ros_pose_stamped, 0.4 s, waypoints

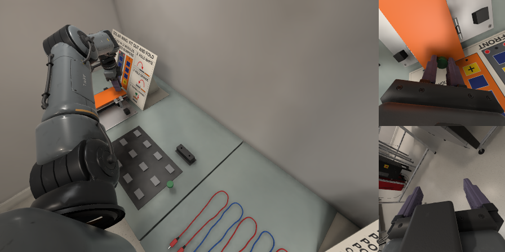R -416 -257 949, -78 -20 -59, 15 86 -49, 94. L 52 891 874, 0 -1 -100, 20 98 -1, 24. Base. Head 72 52. Camera 184 71 1462, 20 59 -78, 95 -32 0
right_pose: {position: {x: -0.4165, y: -0.2570, z: 0.9494}, orientation: {x: -0.177, y: -0.874, z: 0.197, w: 0.408}}
right_gripper: {position: 0.0940}
left_pose: {position: {x: 0.0515, y: 0.8909, z: 0.8735}, orientation: {x: 0.102, y: 0.995, z: -0.003, w: 0.001}}
left_gripper: {position: 0.0243}
base: {forward: 0.0000, left: 0.0000, turn_left: 0.000}
head: {pan: 1.248, tilt: 0.902}

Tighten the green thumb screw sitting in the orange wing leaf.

right_pose: {position: {x: -0.4164, y: -0.2568, z: 0.9494}, orientation: {x: -0.177, y: -0.874, z: 0.197, w: 0.408}}
left_pose: {position: {x: 0.0516, y: 0.8908, z: 0.8735}, orientation: {x: 0.518, y: 0.855, z: -0.003, w: 0.000}}
left_gripper: {position: 0.0144}
base: {forward: -0.0001, left: 0.0001, turn_left: 0.000}
